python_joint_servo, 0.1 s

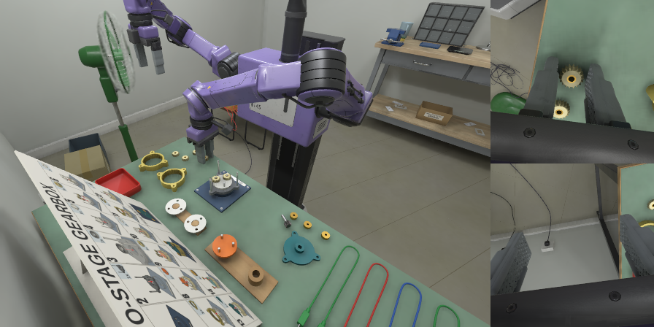R joints 166 72 51 112 6 -153 103, 363 -349 241, 0 0 -100, 0 100 0, 94. L joints 123 3 66 100 -36 -79 21, 388 -70 15, 0 0 -100, 99 12 0, 30. Torso joints 630. Camera 770 424 501, -59 -49 -64, -66 75 3
right.servo_j([2.893, 1.264, 0.890, 1.949, 0.102, -2.664, 1.795])
right.gripper.move(0.094)
left.servo_j([2.145, 0.059, 1.150, 1.739, -0.630, -1.371, 0.374])
left.gripper.move(0.030)
torso.move(0.630)

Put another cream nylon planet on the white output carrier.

left.servo_j([2.145, 0.058, 1.150, 1.740, -0.631, -1.370, 0.374])
left.gripper.move(0.000)
